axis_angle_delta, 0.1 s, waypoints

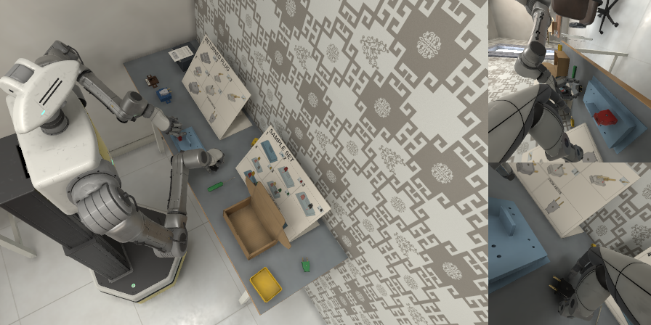R 511 -11 20, 2 -11 -99, 93 38 -3, 30, tips 13 19 134, 16 82 136, 7 47 76, -11 44 69. L 440 193 119, 75 4 -66, -6 100 -2, 46, tips 12 -8 134, 16 -93 136, 6 -47 80, -11 -43 71. Base. Camera 184 -635 1386, 30 37 -88, 86 -50 8

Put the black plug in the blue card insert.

right position: 0.0 0.0 0.0; rotation: 0.91 0.42 -0.04 13.8; gripper: 2.9; thumb: 0.0 0.1 0.0; index: 0.0 0.0 0.0; middle: 0.0 0.0 0.3; ring: 0.0 0.0 0.1
left position: -0.1 0.0 0.0; rotation: 0.81 -0.50 0.30 0.1; gripper: 4.7; thumb: 0.0 0.0 0.0; index: 0.0 0.0 0.0; middle: 0.0 0.0 -0.1; ring: 0.0 0.0 -0.1
base: 0.0 0.0 0.0
